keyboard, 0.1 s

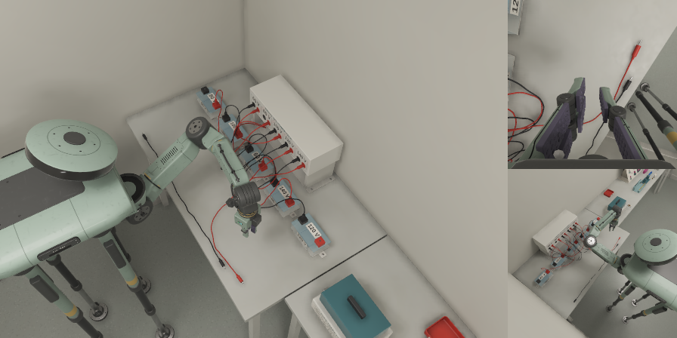R -23 1487 765, 0 100 0, -58 0 -81, 19. Base. Camera 1669, 0 82 57, 100 0 0

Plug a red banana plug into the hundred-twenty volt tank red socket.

> a9 f6 s21 e4
